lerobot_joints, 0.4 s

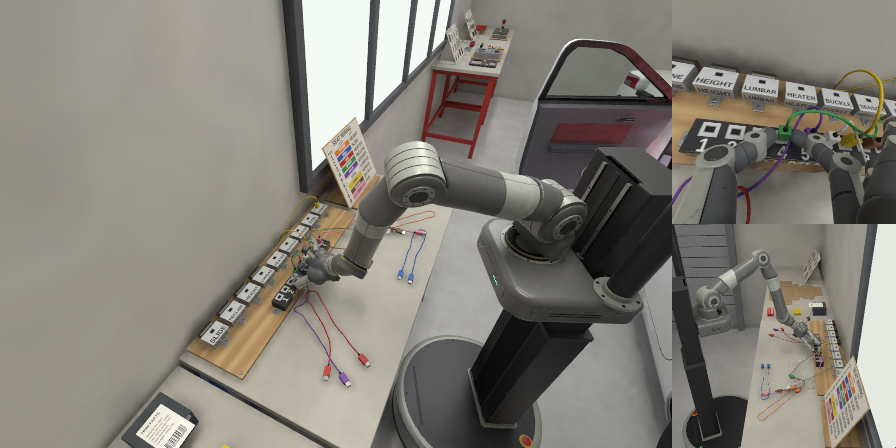R joints -17 62 -21 113 36 -43 108, 696 -130 73, 69 -39 -61, -38 -91 15, 18, tips 0 -22 176, 30 124 158, 0 19 178, -30 122 160. Torso joints 892. Base. Camera 528 639 951, 4 -76 -65, -100 -4 -1
{"j1.pos": -17.0, "j2.pos": 61.9, "j3.pos": -21.2, "j4.pos": 113.1, "j5.pos": 35.9, "j6.pos": -43.1, "j7.pos": 107.8, "grip.pos": 12, "thumb_x.pos": 0.0, "thumb_y.pos": -22.3, "thumb_z.pos": 175.9, "index_x.pos": 30.3, "index_y.pos": 123.8, "index_z.pos": 157.5, "middle_x.pos": 0.0, "middle_y.pos": 19.2, "middle_z.pos": 177.9, "ring_x.pos": -30.3, "ring_y.pos": 121.5, "ring_z.pos": 159.5, "t1.pos": 892.4, "forward.pos": 0.0, "left.pos": 0.0, "turn_left.pos": 0.0}

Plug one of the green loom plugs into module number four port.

{"j1.pos": -16.9, "j2.pos": 60.5, "j3.pos": -21.2, "j4.pos": 114.2, "j5.pos": 35.4, "j6.pos": -43.1, "j7.pos": 107.8, "grip.pos": 15, "thumb_x.pos": 0.0, "thumb_y.pos": -22.3, "thumb_z.pos": 175.8, "index_x.pos": 30.3, "index_y.pos": 125.2, "index_z.pos": 156.2, "middle_x.pos": 0.0, "middle_y.pos": 22.5, "middle_z.pos": 177.9, "ring_x.pos": -30.3, "ring_y.pos": 124.7, "ring_z.pos": 156.7, "t1.pos": 892.5, "forward.pos": 0.0, "left.pos": 0.0, "turn_left.pos": 0.0}
